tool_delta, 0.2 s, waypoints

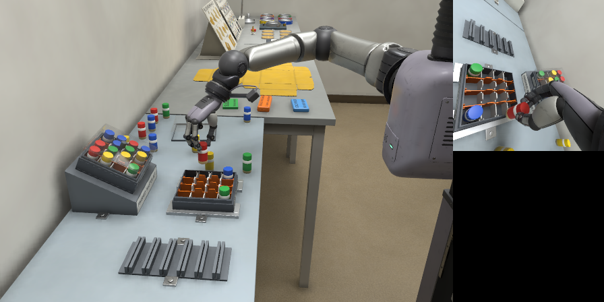R -59 421 914, -1 100 0, -83 -1 -56, 16, tips 12 25 104, 20 53 106, 5 54 105, -8 35 48. Base. Camera 533, 0 43 90, 100 0 0

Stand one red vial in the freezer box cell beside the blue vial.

R533485513500501489486t501512496i499492498m500496498r499501499 B500500500
